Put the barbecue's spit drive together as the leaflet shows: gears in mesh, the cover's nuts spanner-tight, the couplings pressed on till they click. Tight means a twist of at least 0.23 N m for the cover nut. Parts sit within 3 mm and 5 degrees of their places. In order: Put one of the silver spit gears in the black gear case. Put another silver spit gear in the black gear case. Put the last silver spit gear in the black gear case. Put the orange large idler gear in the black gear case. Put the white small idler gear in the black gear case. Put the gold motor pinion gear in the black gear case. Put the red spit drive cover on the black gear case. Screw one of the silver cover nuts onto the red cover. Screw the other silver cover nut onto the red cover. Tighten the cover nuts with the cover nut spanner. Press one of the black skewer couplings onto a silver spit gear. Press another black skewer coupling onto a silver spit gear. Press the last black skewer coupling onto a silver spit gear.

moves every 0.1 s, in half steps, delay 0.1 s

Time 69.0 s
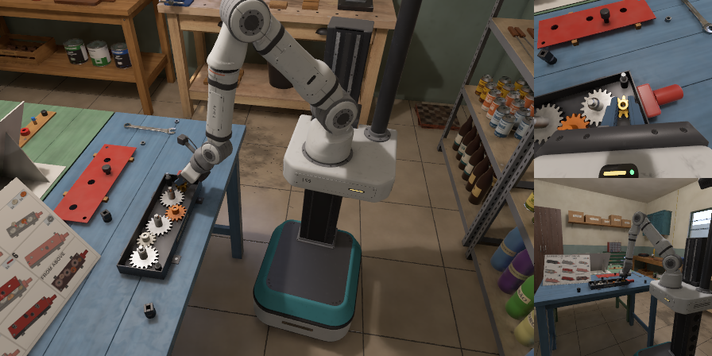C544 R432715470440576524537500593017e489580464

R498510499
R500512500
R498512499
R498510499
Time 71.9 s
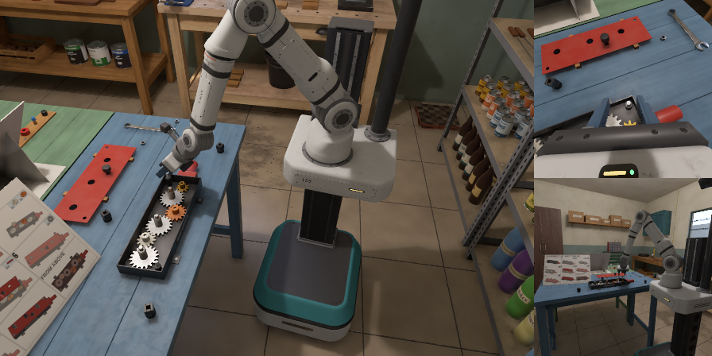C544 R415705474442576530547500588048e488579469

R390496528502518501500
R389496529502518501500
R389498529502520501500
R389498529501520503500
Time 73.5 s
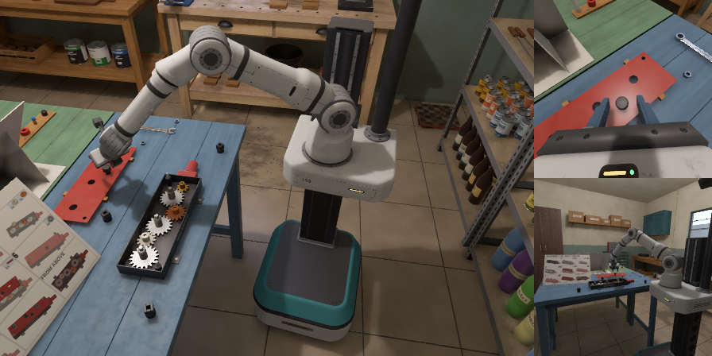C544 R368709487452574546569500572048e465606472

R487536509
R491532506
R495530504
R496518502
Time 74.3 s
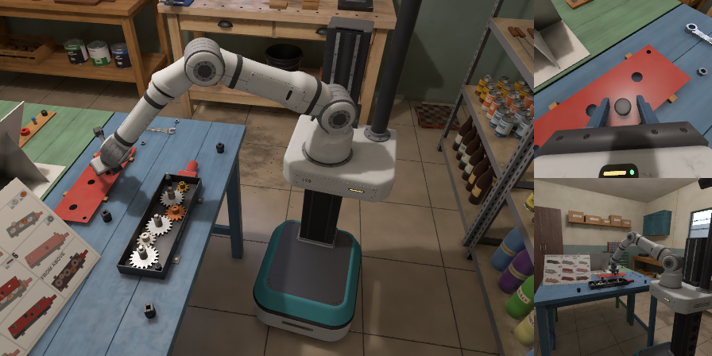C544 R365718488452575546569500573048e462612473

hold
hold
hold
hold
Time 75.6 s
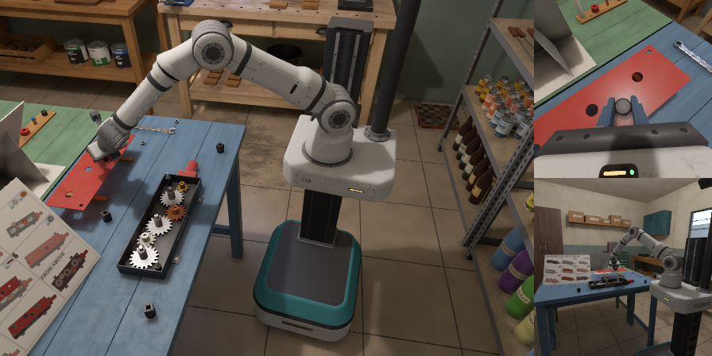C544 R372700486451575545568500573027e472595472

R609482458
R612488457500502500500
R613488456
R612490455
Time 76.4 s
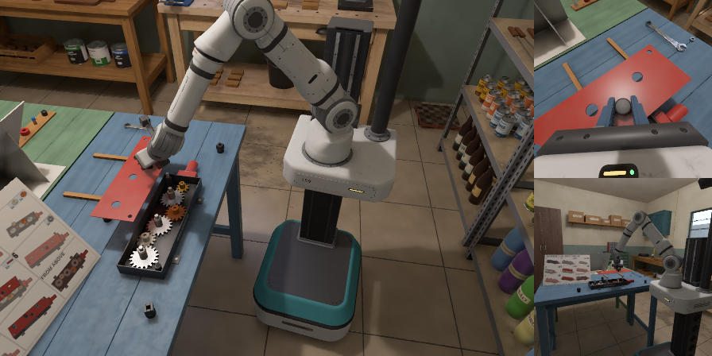C544 R414695467451574546568500573027e495576461

R568514403
R558520402
R549524408
R532532435
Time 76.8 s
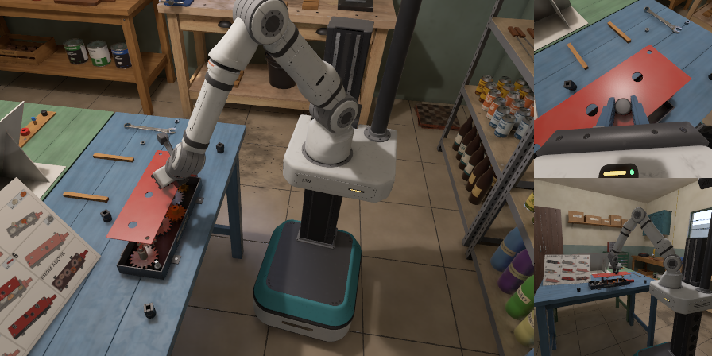C544 R428698449452574546569499573027e499578450

R516538463
R506528490
R502510497
hold
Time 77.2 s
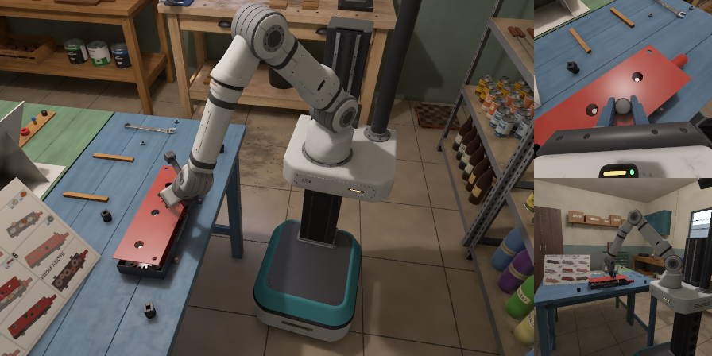C544 R431704442452575546569499573027e498581445

hold
hold
R500500500
R502504501499498502500
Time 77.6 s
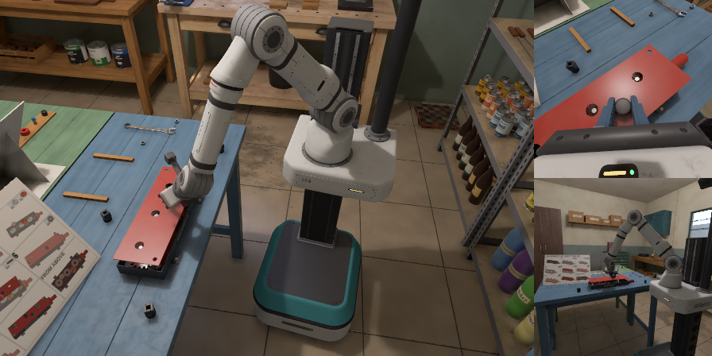C544 R431704442452575546569500573027e498581445

R502506501498498503500
R501506503
R500508500
R500510500499500502500
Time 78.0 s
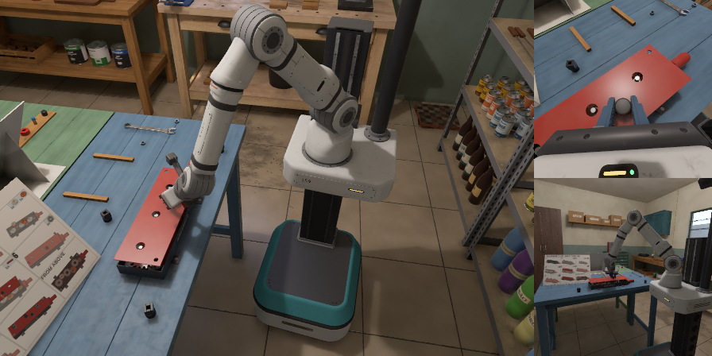C544 R431706442451574545568501573027e497582444

R500510500
R502508501
R500508500
R500510500
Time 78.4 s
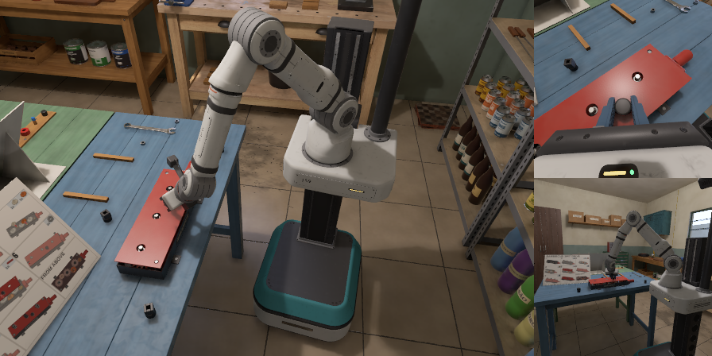C544 R431708442450574545568501573027e496583444

R500510500
R500508500
R500508500
R500510500
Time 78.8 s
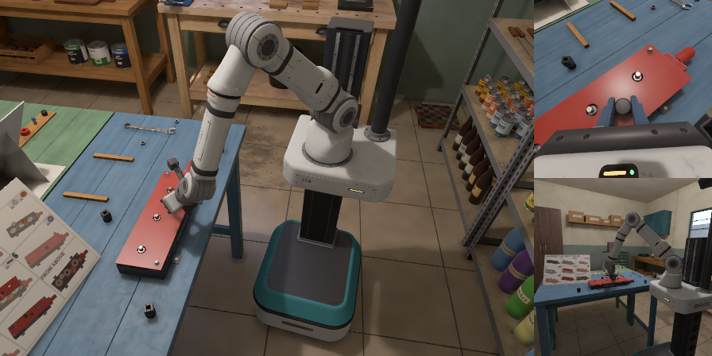C544 R431710442450574545568501573027e494585443

R500508500
hold
hold
R500498500
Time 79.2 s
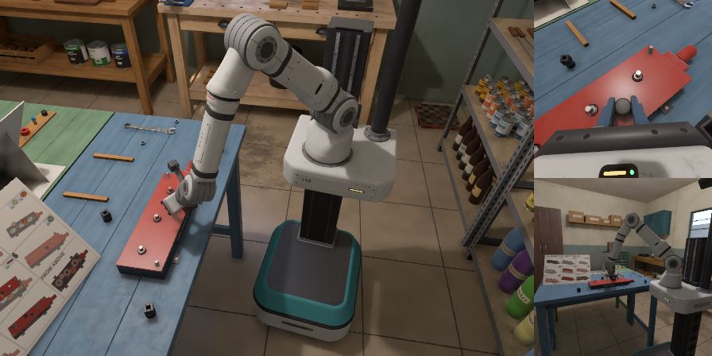C544 R431712442450574545568501573027e494585442

hold
hold
hold
R500500500500500500512
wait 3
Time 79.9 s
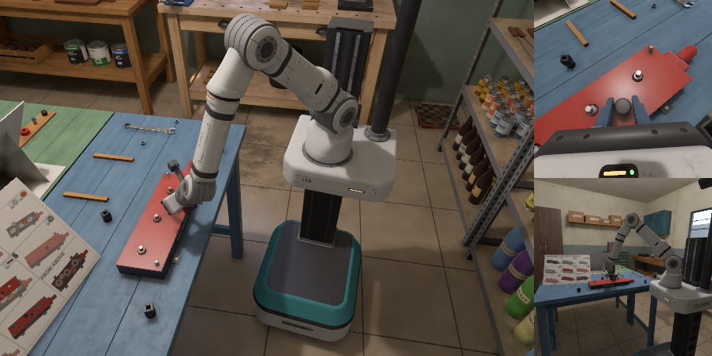C544 R431712442450574545568501573039e494585442

R500498500
R499484502
R500464504500500500497
R491450522495502497500
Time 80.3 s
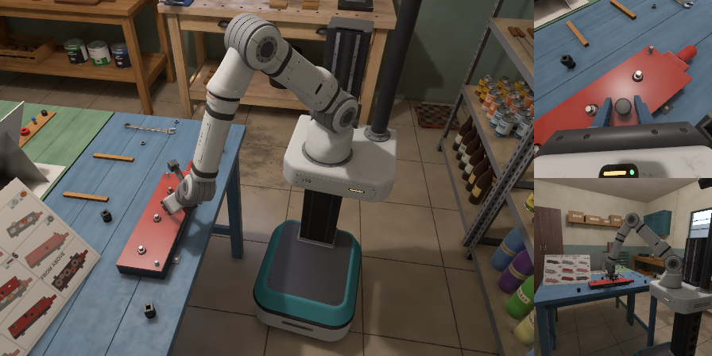C544 R431710442450574545568501574039e496583444

R478450545493504493500
R464468572488508490500
R457490586484510488500
R455504594482510487500
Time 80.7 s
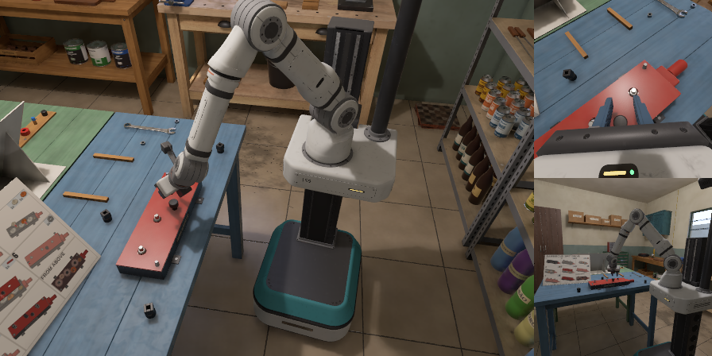C544 R426702452456579542571502571036e495577456

R453506596482510487500
R455506594482510487500
R453506593482510487500
R453506593482508487500
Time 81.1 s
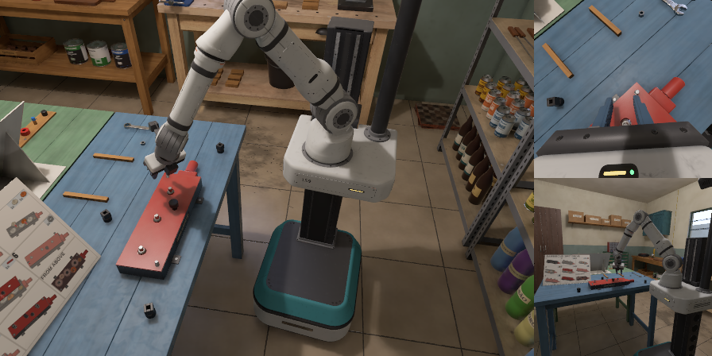C544 R416703471466588534576504565036e489578470

R455506594482508487500
R455506594482508487500
R455506594482510487500
R453506593482510487500
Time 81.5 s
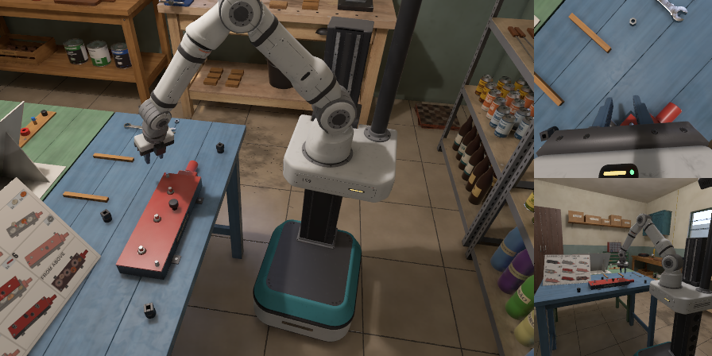C544 R407704490477594524580504560036e483582483

R454506592482510487500
R454506592482508487500
R453506593484508488500
R453504593484508488500
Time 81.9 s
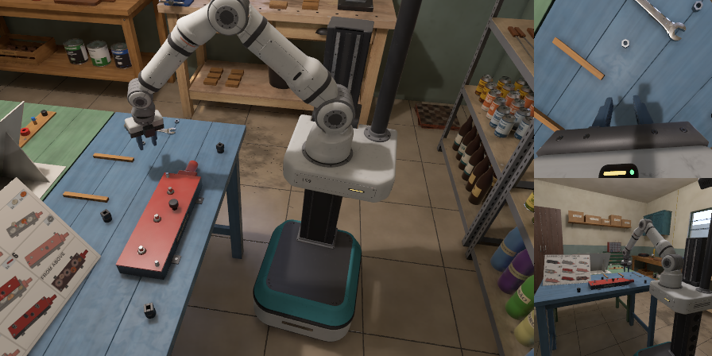C544 R398706509488598514584503554036e476590496

R454504592482510487500
R457510586484508488500
R461518577486508489500
R474528552491506492500
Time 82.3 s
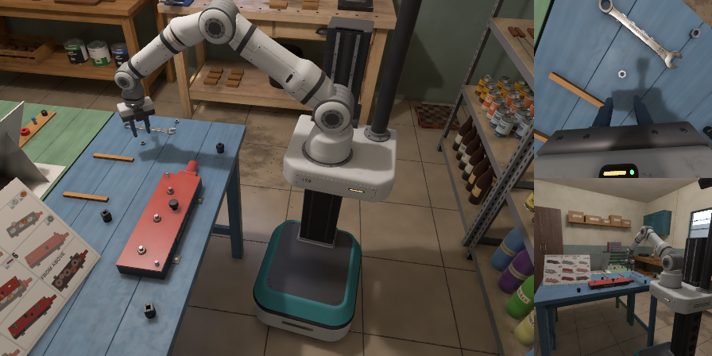C544 R389707527497600503587501549036e468604508

R487536525
R496528507
R499512502
hold
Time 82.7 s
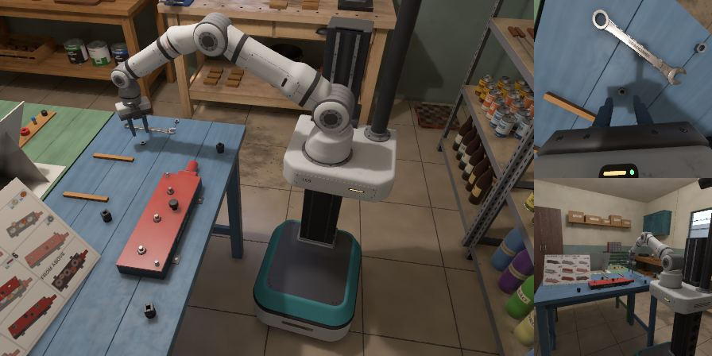C544 R386713532500600500588500547036e465610511

hold
hold
R499518497
R499534497500498500500
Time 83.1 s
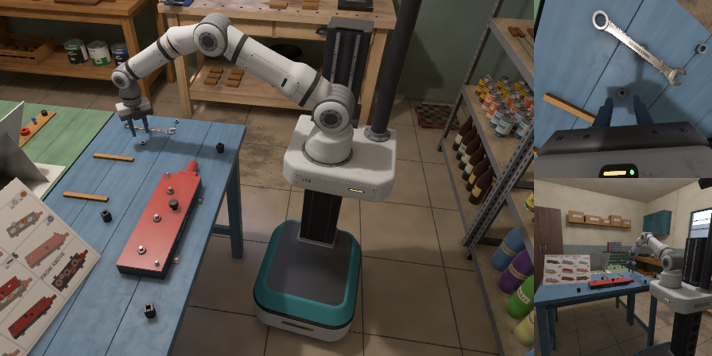C544 R386714532500600500588500547036e465611511

R499544497
R498538499
R500534500
R500530500
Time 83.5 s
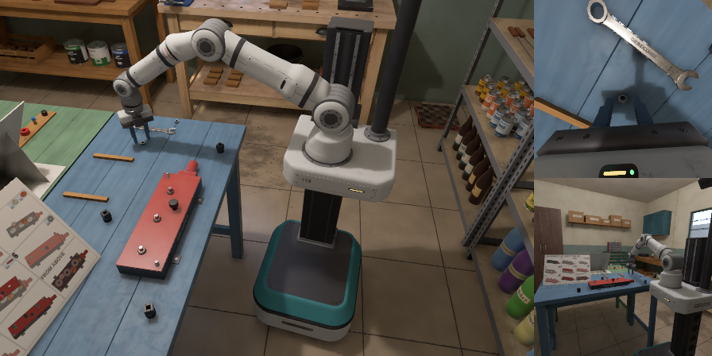C544 R386722532500600500588500548036e463615511

R500518500
hold
hold
R500500500500500500471
hold
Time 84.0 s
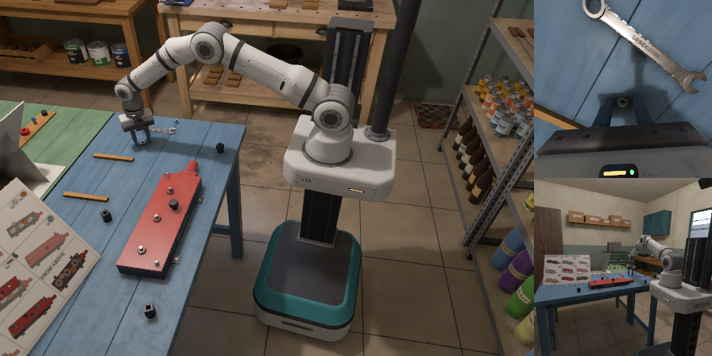C544 R386724532500600500588500548036e462617511

hold
hold
hold
hold
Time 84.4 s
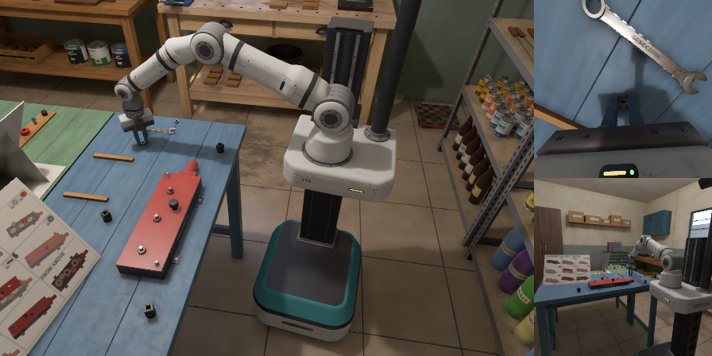C544 R386724532500600500588500548016e462617511

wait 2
R500476500
R500452500
R500426500
R503418495500498500500
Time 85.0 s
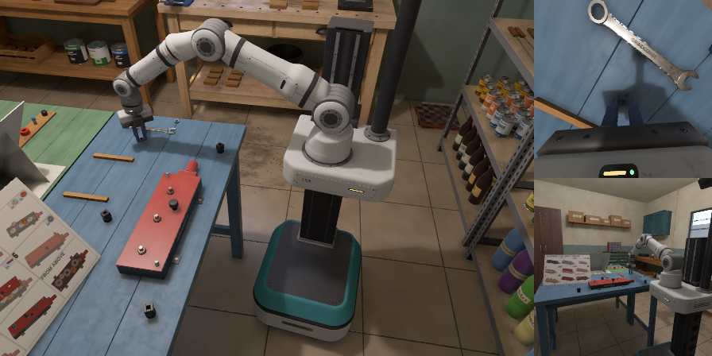C544 R386716532500600500588500548016e464612511

R512418481500492500500
R526430462500484500500
R541456439498474499500
R552480422498466499500
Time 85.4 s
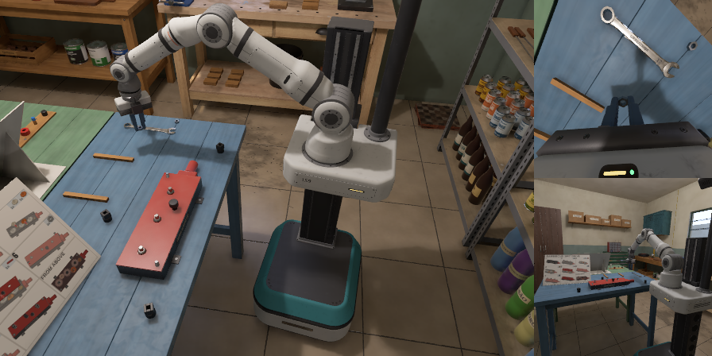C544 R390703525499600500583501556016e470600506

R559496414499462497500
R560498413500462500500
R560500413500462500500
R560500413500462500500
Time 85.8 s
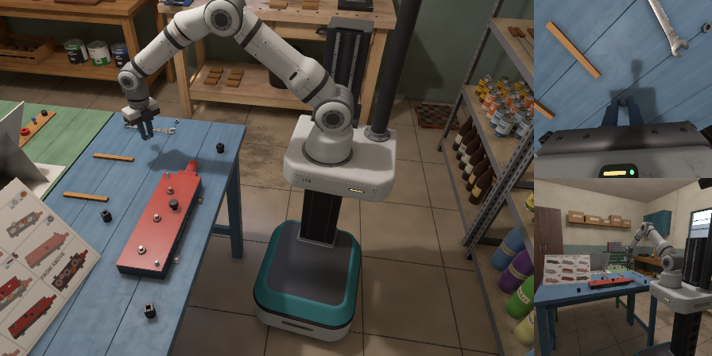C544 R402702508499600500565500576016e477589497

R560500413499462497500
R558498411498462499500
R557498413498462499500
R559500414500464500500
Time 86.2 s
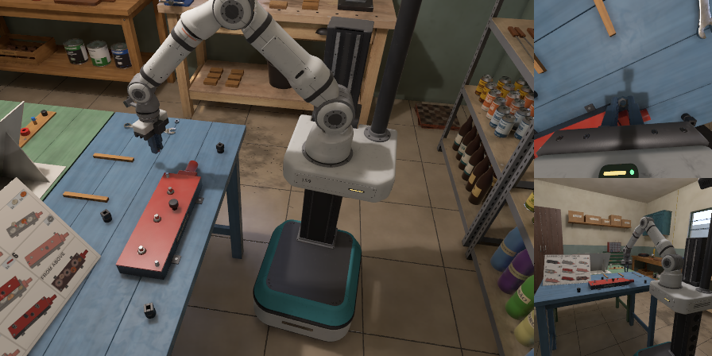C544 R414702490500600500543500591016e483581489

R557502418500464500500
R552508426500468500500
R535520449498478499500
R517532473498488499500
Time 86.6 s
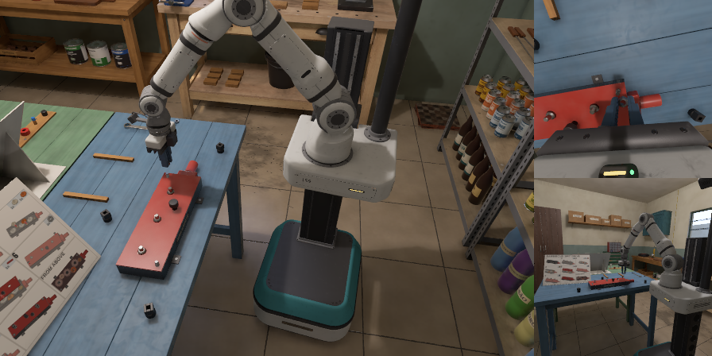C544 R424704476500600500522500597016e488578481

R504524493
R501510498
hold
hold
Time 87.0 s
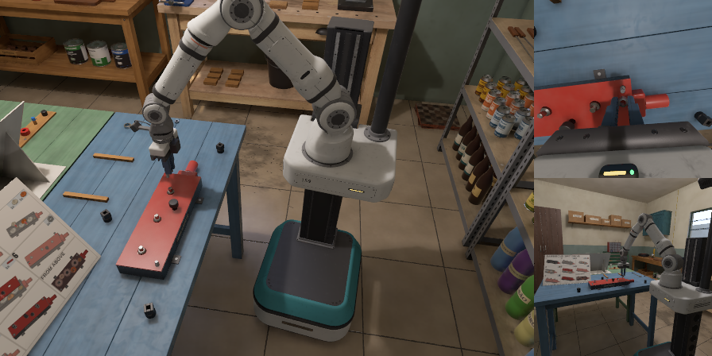C544 R425707475500600500520500598016e486579481

hold
R499502502
R494504501
R492506502
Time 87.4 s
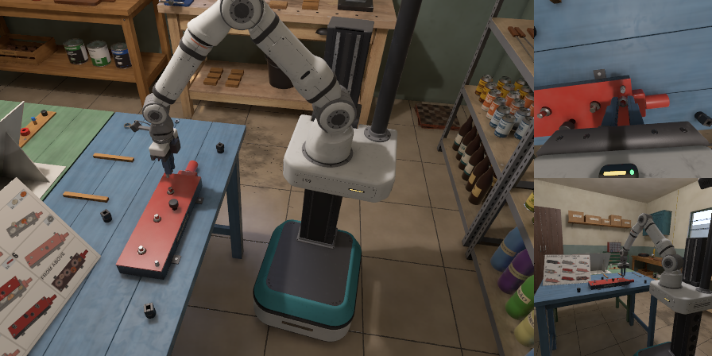C544 R424707475500600500520500598016e486579481

R489506502
R491504504
R491506504
R492506502
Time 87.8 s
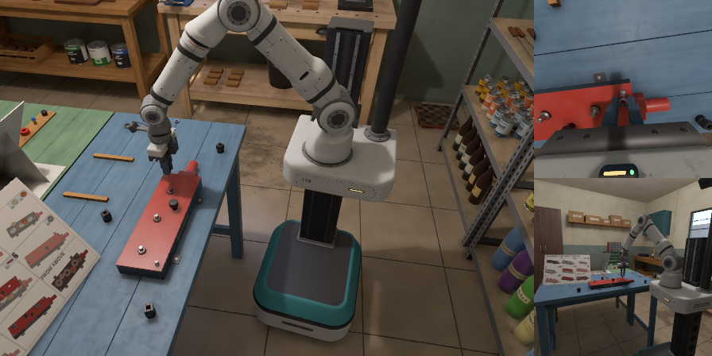C544 R422709475500600500520500598016e484581481

R492508502
R494508501
R497510501
R499510502
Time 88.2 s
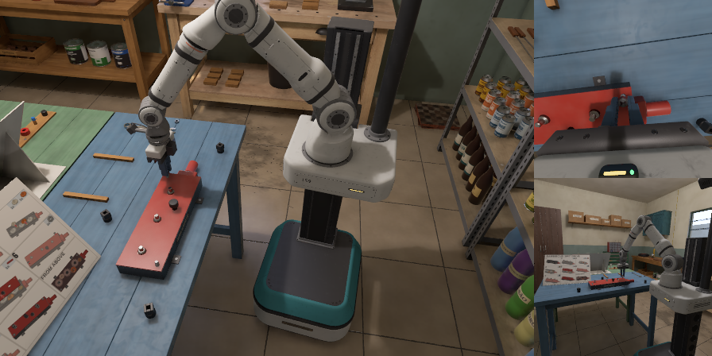C544 R421710476500600500520500598016e483582481

R500512500
R500512500
R500512500
R500508500
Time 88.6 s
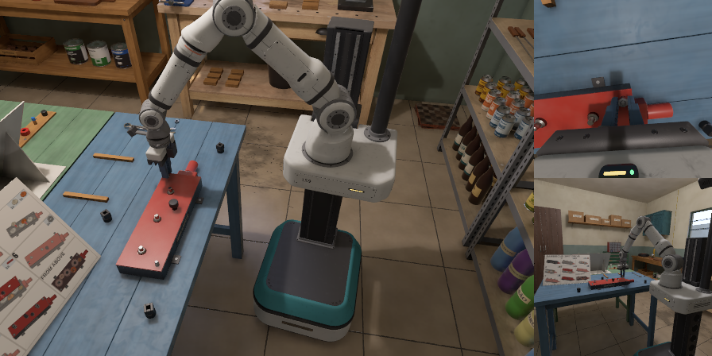C544 R421713476500600500520500598016e481583481

hold
hold
R499502502500546500500
R499502502500592500500
R499502502503616499500
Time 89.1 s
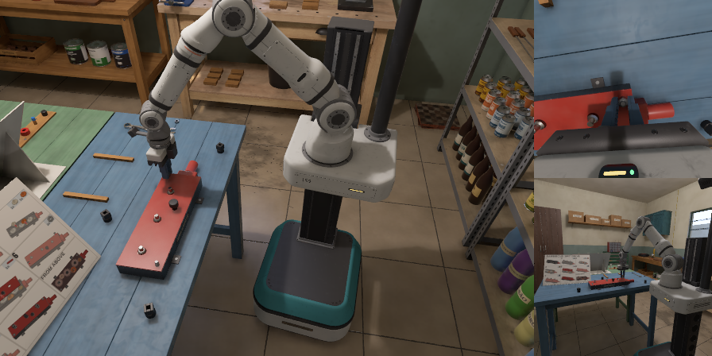C544 R421713476500600500539500592016e481584481

R499502502503618499500
R499502502502620501500
R499502502500620500500
R499502502500620500500
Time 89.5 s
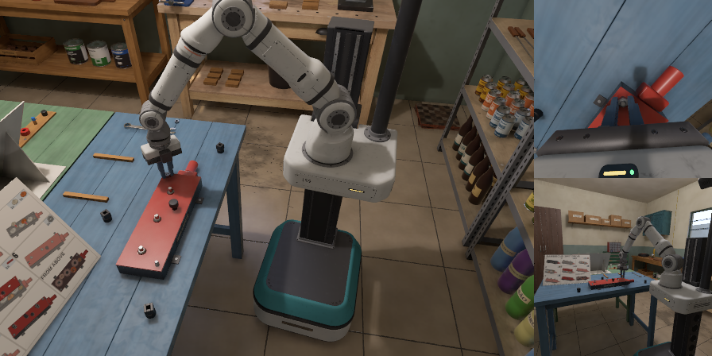C544 R421713476500600500593500535016e481584481

R499502502502620501500
R499502502503620499500
R499502502501620498500
R499502502500620500500
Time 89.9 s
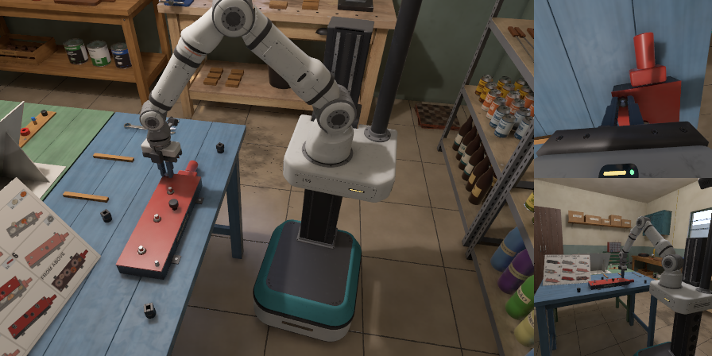C544 R421713476500600500590500456016e481584481

R499502502500618500500
R499502502500618500500
R499502502502620501500
R499502502503620499500
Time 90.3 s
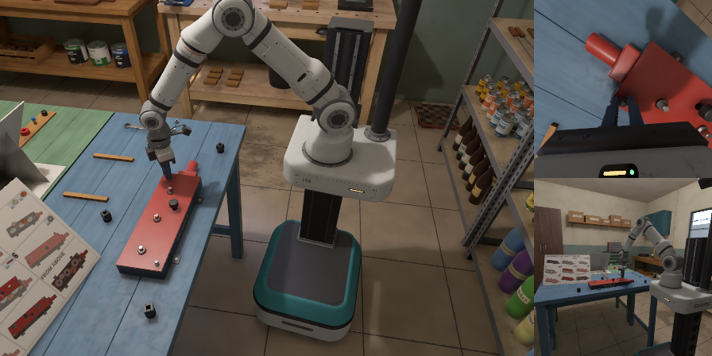C544 R421713476500600500529500404016e481584481

R499502502501620498500
R499502502500620500500
R499502502502620501500
R499502502502618501500
